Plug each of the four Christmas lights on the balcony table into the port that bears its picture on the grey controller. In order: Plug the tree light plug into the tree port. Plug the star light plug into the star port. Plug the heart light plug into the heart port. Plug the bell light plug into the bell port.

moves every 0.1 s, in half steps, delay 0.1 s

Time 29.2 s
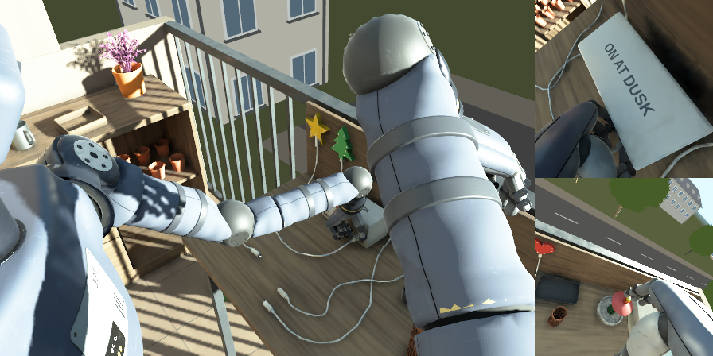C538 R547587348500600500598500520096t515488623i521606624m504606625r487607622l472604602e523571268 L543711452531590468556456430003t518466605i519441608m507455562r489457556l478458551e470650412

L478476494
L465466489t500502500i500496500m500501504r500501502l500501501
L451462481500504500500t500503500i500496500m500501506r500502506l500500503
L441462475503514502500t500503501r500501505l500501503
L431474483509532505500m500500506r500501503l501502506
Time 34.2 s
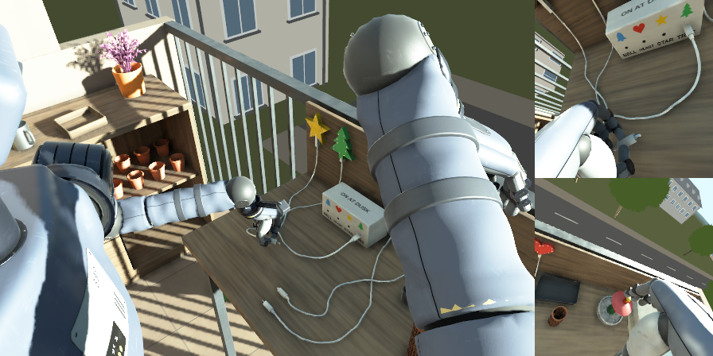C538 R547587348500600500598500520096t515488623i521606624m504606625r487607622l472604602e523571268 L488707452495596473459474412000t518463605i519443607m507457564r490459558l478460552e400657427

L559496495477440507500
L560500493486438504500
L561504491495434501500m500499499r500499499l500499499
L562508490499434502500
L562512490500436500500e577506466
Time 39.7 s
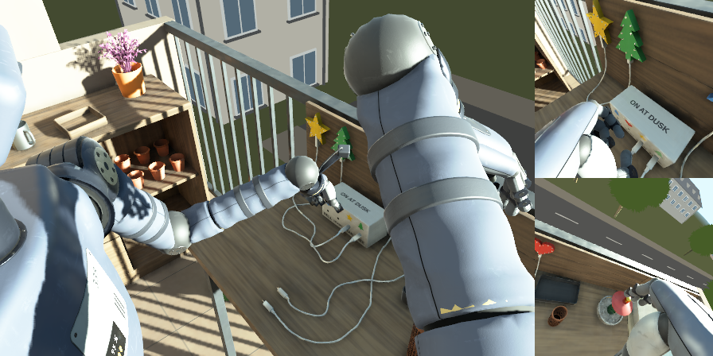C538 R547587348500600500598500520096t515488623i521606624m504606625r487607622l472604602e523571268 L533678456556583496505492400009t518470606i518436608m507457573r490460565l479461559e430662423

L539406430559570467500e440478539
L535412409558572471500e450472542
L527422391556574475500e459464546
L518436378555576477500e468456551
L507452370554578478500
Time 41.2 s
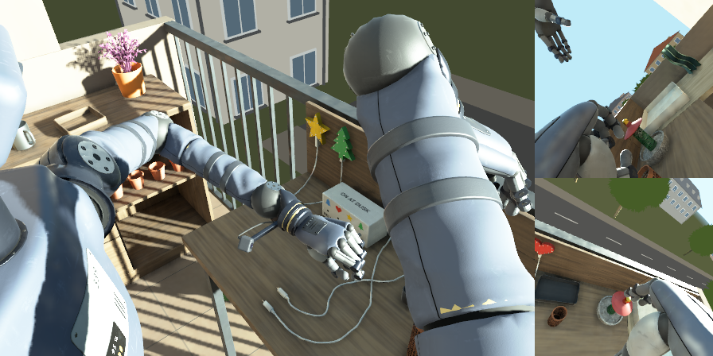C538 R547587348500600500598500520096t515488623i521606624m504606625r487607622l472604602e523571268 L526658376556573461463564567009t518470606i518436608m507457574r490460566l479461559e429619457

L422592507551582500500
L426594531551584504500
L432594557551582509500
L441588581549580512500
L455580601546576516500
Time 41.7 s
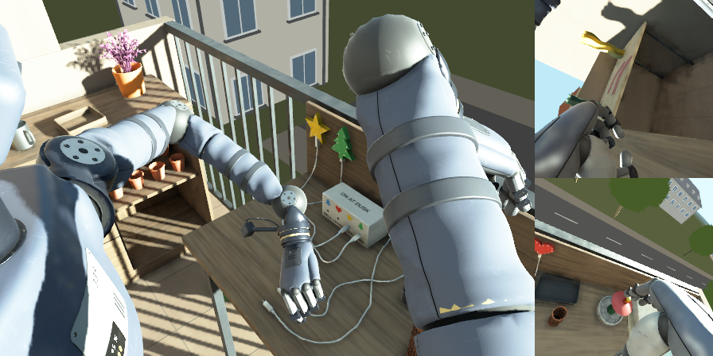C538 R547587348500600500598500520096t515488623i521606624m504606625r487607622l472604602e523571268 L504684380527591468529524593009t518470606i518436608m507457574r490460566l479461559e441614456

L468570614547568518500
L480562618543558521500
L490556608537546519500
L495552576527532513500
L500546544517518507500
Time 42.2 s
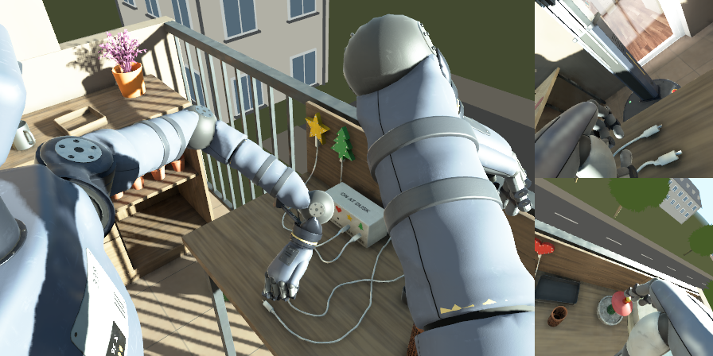C538 R547587348500600500598500520096t515488623i521606624m504606625r487607622l472604602e523571268 L494703409500600497576502565009t518470606i518436608m507457574r490460566l479461559e454616451

L500534521
L499522506503502502500
L500510500
L502502501
L502500501501500498500
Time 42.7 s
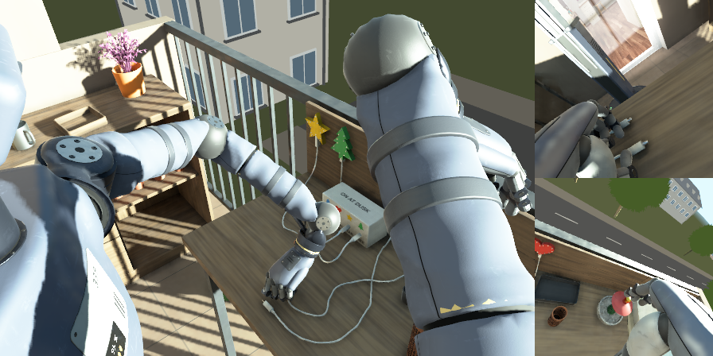C538 R547587348500600500598500520096t515488623i521606624m504606625r487607622l472604602e523571268 L493712415496600504581501559009t518470606i518436608m507457574r490460566l479461559e458620448

hold
hold
L500510500
L501522498
L501526498
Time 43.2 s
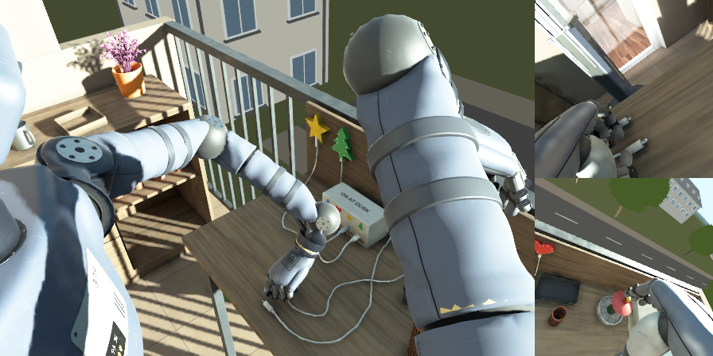C538 R547587348500600500598500520096t515488623i521606624m504606625r487607622l472604602e523571268 L494712415497600504581500559009t518470606i518436608m507457574r490460566l479461559e459620447

L500524500
L500518500
L500512500
L498506499
L498504499t500496500i501504500
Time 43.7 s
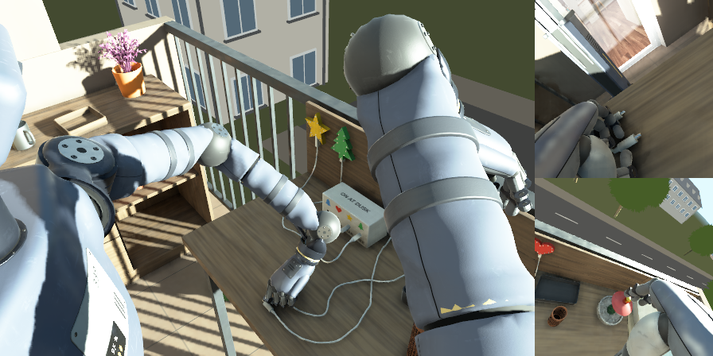C538 R547587348500600500598500520096t515488623i521606624m504606625r487607622l472604602e523571268 L494718415497600504581500559008t518470606i518436607m507457574r490460566l479461559e460623445

Lt500495500
Li500504500
Li500504500
Li500504501
Lt500503500i500499500
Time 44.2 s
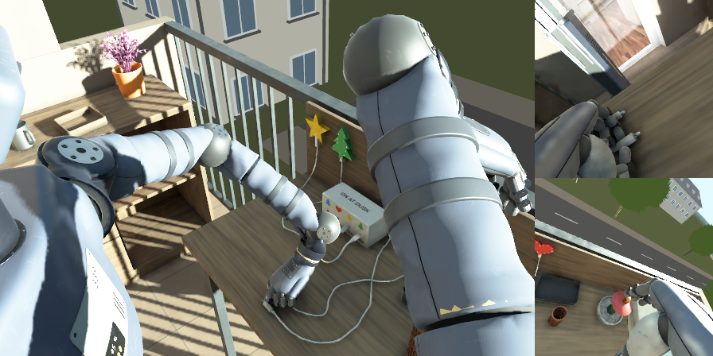C538 R547587348500600500598500520096t515488623i521606624m504606625r487607622l472604602e523571268 L494718415497600504581500559002t518466606i518441607m507457574r490460566l479461559e460623445

Lt501495497i501505497m500500499r500500499l500499499
Lt502487492i503512492m500500497r500500497l501500498
L501500503t502481490i503517490l501500497
L500494500t502484491m500500497r500500497l501500497
L500484500t503483491i500516491m500500497r500500497
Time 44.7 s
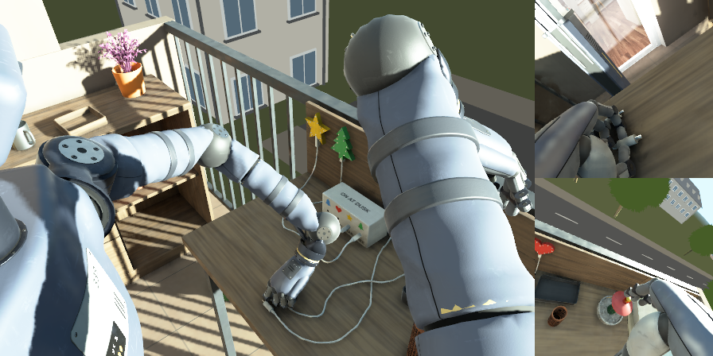C538 R547587348500600500598500520096t515488623i521606624m504606625r487607622l472604602e523571268 L494719415497600504581500559000t517464604i523444606m507457571r490460563l479461557e460624445

L501474505502508497500m500500497l500500498e498476511
L505466515503516490500i503517489m500500497r500500497l500500498
L512462528507530483500t503483490m500500497l500499498
L514464540511544477500
L517470550510552471500m500500497r500499498l500499498
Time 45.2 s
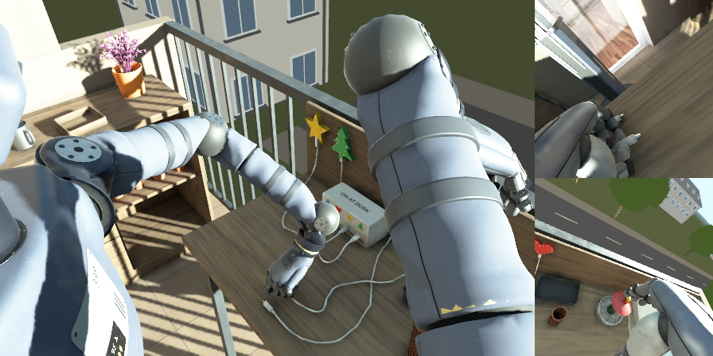C538 R547587348500600500598500520096t515488623i521606624m504606625r487607622l472604602e523571268 L496711419505600507588492547000t518463605i519444607m507457567r490460559l479461554e458617449

L520476553509556468500
L519484555507558467500
L519492555502558469500m500499499r500499498l500499499
L523496560500560477500
L526500562499562486500
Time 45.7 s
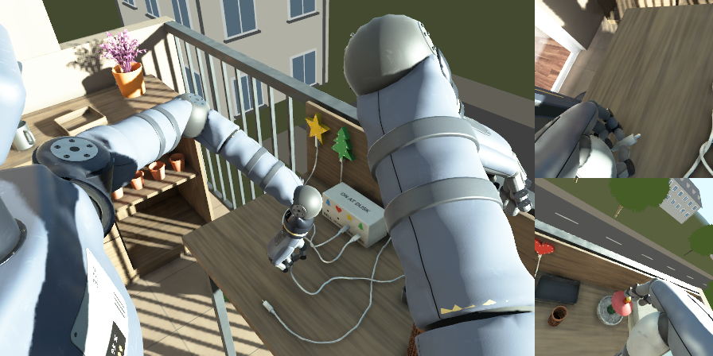C538 R547587348500600500598500520096t515488623i521606624m504606625r487607622l472604602e523571268 L502706433538593502593463496000t518463605i519444607m507456564r490459557l478459552e448609455

L528506563500564493500m500499499r500498499
L529510565501566498500
L530512564500564500500e505498499
L529514558500560500500e514498496
L521510543501546498500
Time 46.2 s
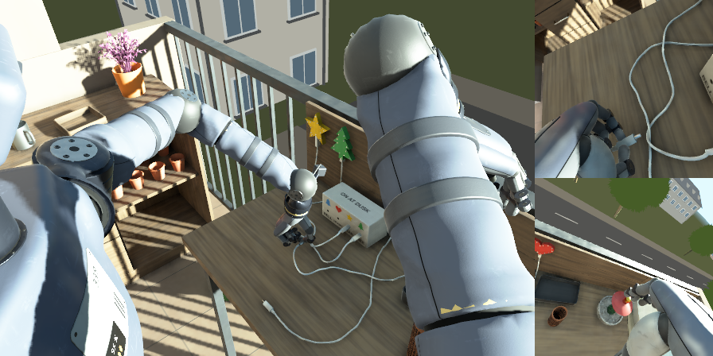C538 R547587348500600500598500520096t515488623i521606624m504606625r487607622l472604602e523571268 L511708452536590475568456441000t518463605i519444607m507455563r490457556l478459551e447608456

L513506526501528498500
L506502510500514500500
L501500503
hold
L500500500
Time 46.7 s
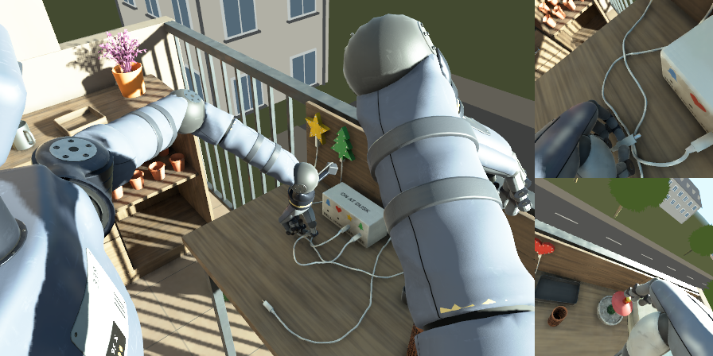C538 R547587348500600500598500520096t515488623i521606624m504606625r487607622l472604602e523571268 L513709456531590468555456429000t518463605i519444607m507455563r490457556l478459551e447608456

L503500502
L517502510501498498500
L535504520502496497500
L546506529
L546508532
L539506528
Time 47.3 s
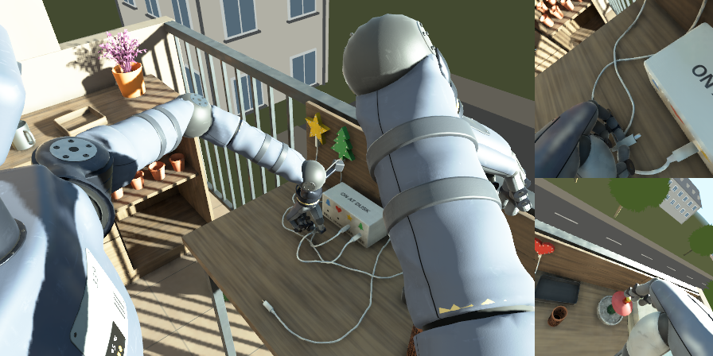C538 R547587348500600500598500520096t515488623i521606624m504606625r487607622l472604602e523571268 L521710462532590469556456430000t518463605i519444607m507455563r490457556l478459551e454611453

L531502523
L523500516
L516500512
L513500510
L512500507
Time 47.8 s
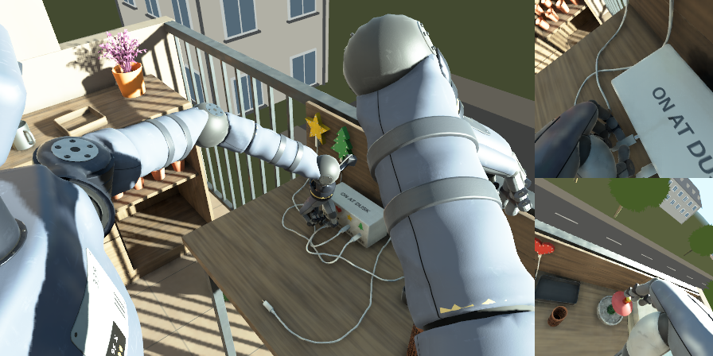C538 R547587348500600500598500520096t515488623i521606624m504606625r487607622l472604602e523571268 L528711467532589469556456430000t518463605i519444607m507455563r490457556l478459551e459614449

L510498506
L510498506t503483491i504518487
L515498506
L518498508
L518498508
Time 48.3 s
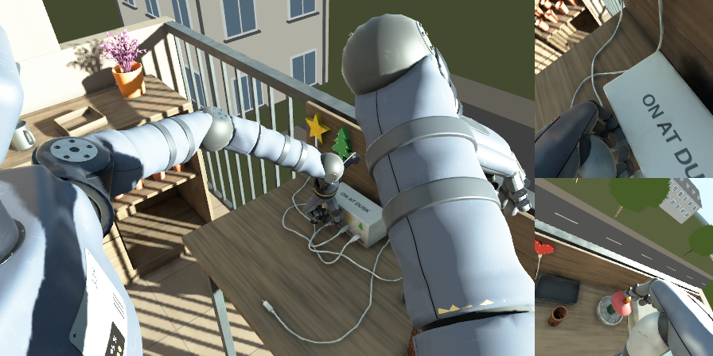C538 R546587348500600500598500520096t515488623i521606624m504606625r487607622l472604602e523571268 L530711468532590469556456430000t517463605i519443607m507455563r490457556l478459551e462615447

L518498508
hold
hold
L506498501
L501498498
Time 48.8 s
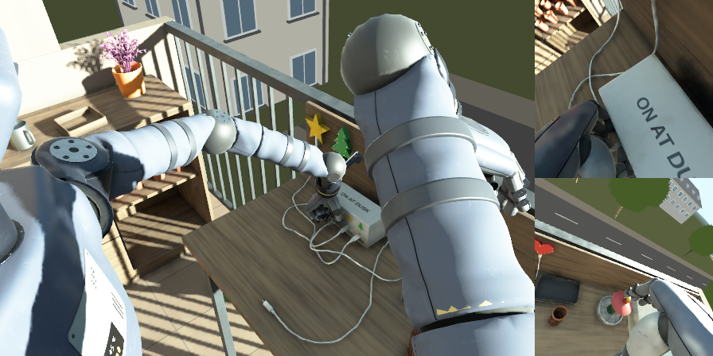C538 R546587348500600500598500520096t515488623i521606624m504606625r487607622l472604602e523571268 L531711469532590470556456430000t516463605i519443607m507455563r490457556l478459551e464616446

L498498496
L496498495
L496498495
hold
hold
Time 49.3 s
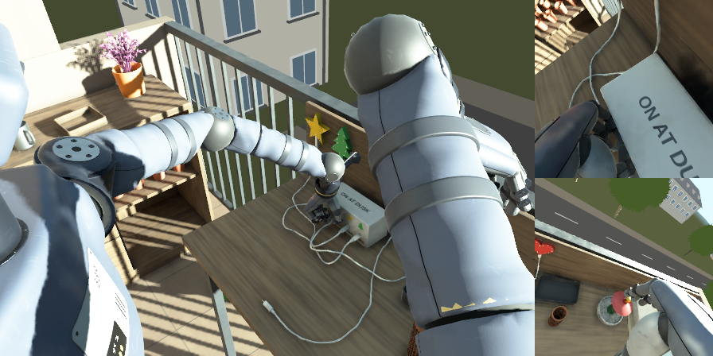C538 R547587348500600500598500520096t515488623i521606624m504606625r487607622l472604602e523571268 L531711469533589470556456430000t518463605i519444607m507455563r490457556l478459551e462615447

L499500497t502491496i502510494
L502500501t499500500i500501500
Lt500501500i500499500
L500498500t500503501i499498500
L496494500t500502499i499498499
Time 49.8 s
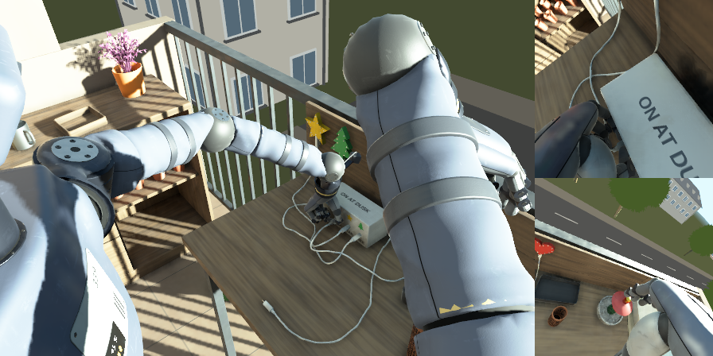C538 R547587348500600500598500520096t515488623i521606624m504606625r487607622l472604602e523571268 L531711469533589470556456430001t517465606i519442608m507455563r490457556l478459551e462615447

L488486500
L473472491t500500499
L458460480t500502500i499496500m500501505r500501502l501502502
L447458464503492502500t500503501m500502507r500502506l501502505
L440464444504478505500i500497501m500501508r500502504l501502505
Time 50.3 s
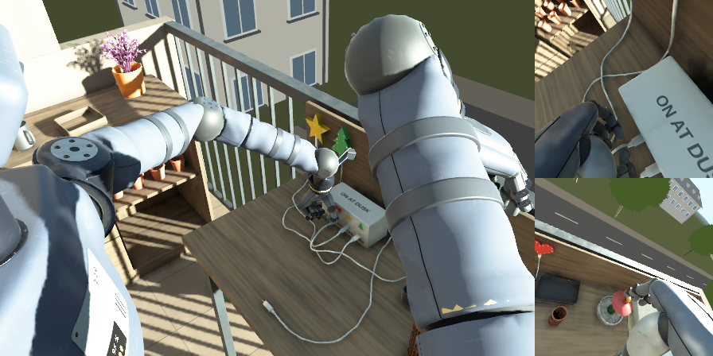C538 R547587348500600500598500520096t515488623i521606624m504606625r487607622l472604602e523571268 L525705467533590470556456430005t517467605i518439607m507455564r490457556l478459551e455610453

L439480425506458510500m499500506r500502506
L441494410509438517500m499500504r500501505l500500502e505494499
L445502401508426521500m500500503l500500502e528504488
L448504398507420523500e538512483
L447508397506418525500r500500501l500500502
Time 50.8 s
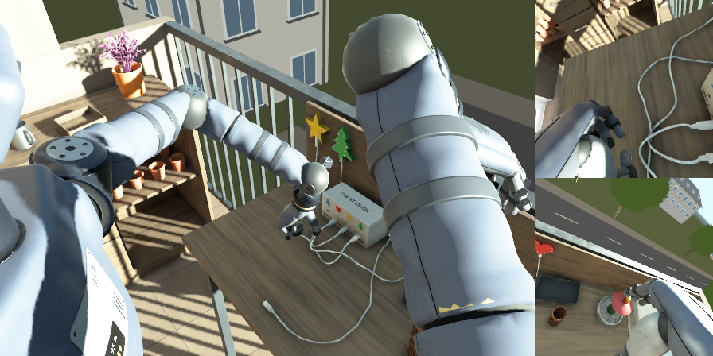C538 R547587348500600500598500520096t515488623i521606624m504606625r487607622l472604602e523571268 L509700447531595491586468460008t517470606i518436608m506457573r490460565l479461557e451606455

L446508399501418526500
L447508400497418526500
L450508404493420524500
L454514413491430520500
L460522426491444516500
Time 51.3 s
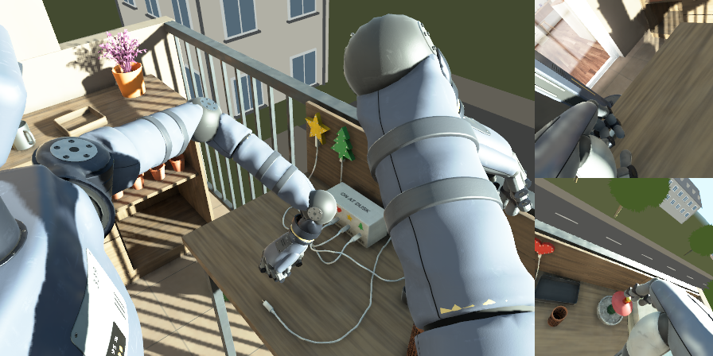C538 R547587348500600500598500520096t515488623i521606624m504606625r487607622l472604602e523571268 L493702420508599509594490532008t517470606i518436608m507457574r490460566l478461559e456612452

L469532445494464510500
L480538463495484504500
L490534478496494502500
L494522487
L497510494500500500500
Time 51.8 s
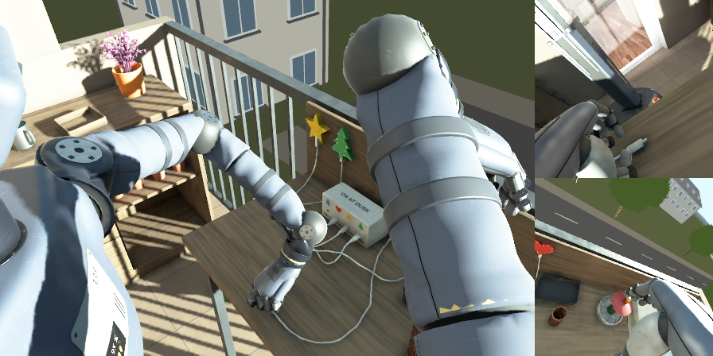C538 R547587348500600500598500520096t515488623i521606624m504606625r487607622l472604602e523571268 L486710407497600505581500558008t517470606i518436608m507457574r490460566l478461559e456618450

hold
L500500500
hold
L500502500
L500512500
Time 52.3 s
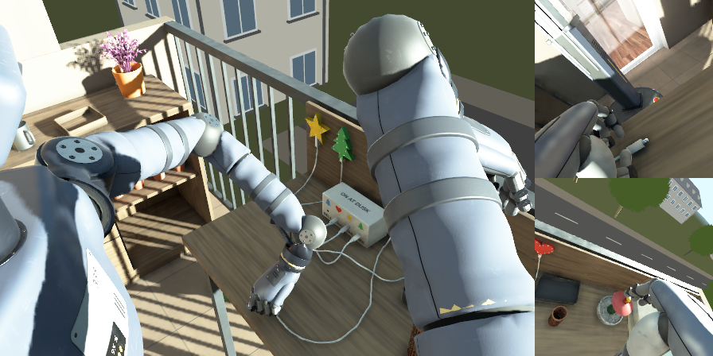C538 R547587348500600500598500520096t515488623i521606624m504606625r487607622l472604602e523571268 L485712406497600505581500558008t517470606i518436608m507457574r490460566l478461559e456619449

L499522502
L499524502498502499500
L500524500
L501518498500500500500
L500512500
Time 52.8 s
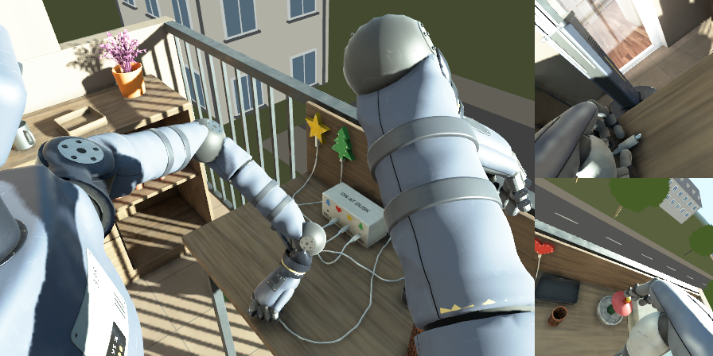C538 R547587348500600500598500520096t515488623i521606624m504606625r487607622l472604602e523571268 L485718406497600504582500558008t517470606i518436608m507457574r490460566l478461559e457622448

L500506500
L500504500t500496501i500504501
hold
Lt500496500i500504500
Lt500497500i500505500
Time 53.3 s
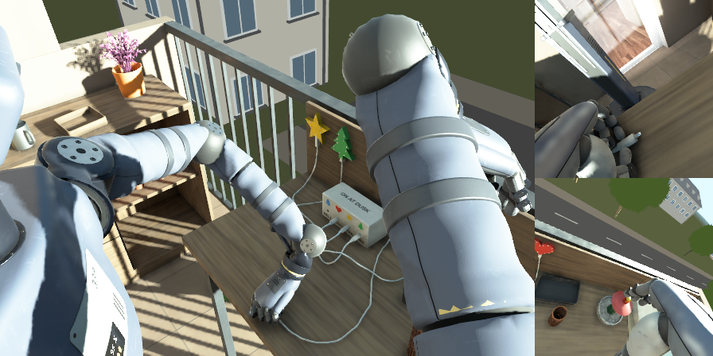C538 R547587348500600500598500520096t515488623i521606624m504606625r487607622l472604602e523571268 L485718406497600504582500558004t517467607i518440608m507457574r490460566l478461559e457623447

hold
Lt500502500i500500501
Lt501495497i501506497m500500499r500500499l501500499
Lt502487492i503512492m500500497r500500497l501500497
Lt503481489i504517489
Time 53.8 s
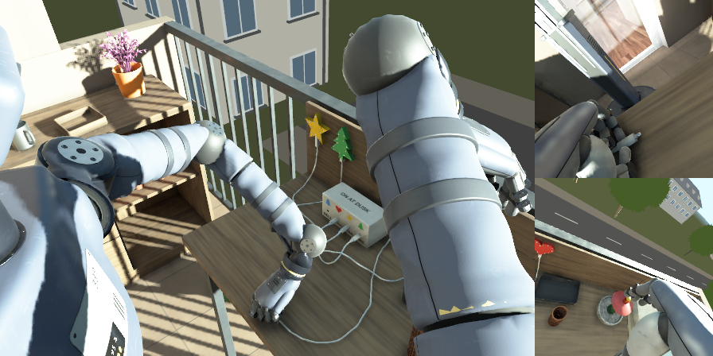C538 R547587348500600500598500520096t515488623i521606624m504606625r487607622l472604602e523571268 L485719406497600504581500558000t518465605i520443606m507457573r490460565l479461558e457623447

L499496502t502483490m500500497r500500497l501500497
L499486502t502482490i501517490m500500497r500500497l501499498
L502474508502506497500m500500497l500499498e499478509
L507466520503516490500m500500497r500500497l500500498
L514464540507532483500t503483490m500500497l500500498
